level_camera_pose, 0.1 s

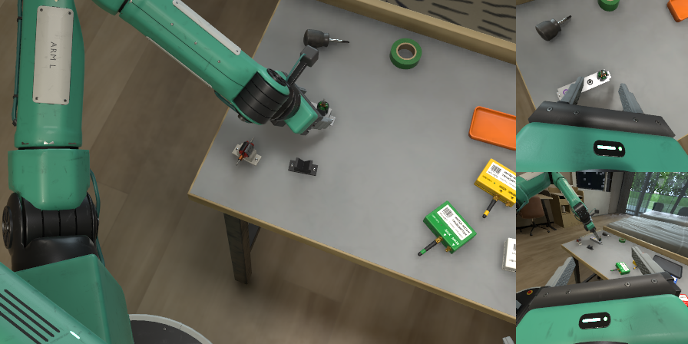R 268 964 123, -29 15 94, 90 -28 32, 110. L 87 1157 612, 46 83 33, 58 1 -81, 68. Camera 1231, -1 92 38, 100 1 0
R567741281471515594590472532110 L522789403546583533558501419068

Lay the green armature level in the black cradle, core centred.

L522790403
